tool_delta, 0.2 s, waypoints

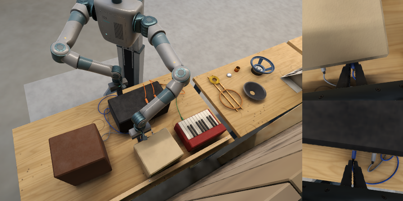R -149 1118 731, 4 100 -9, -88 -1 -47, 5. L 16 1118 396, 6 99 -10, -87 0 -49, 13. Base. Camera 1168, 6 84 54, 100 -8 0

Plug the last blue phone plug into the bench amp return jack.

R516500501500505500495 L507498500500502500487 B500500501
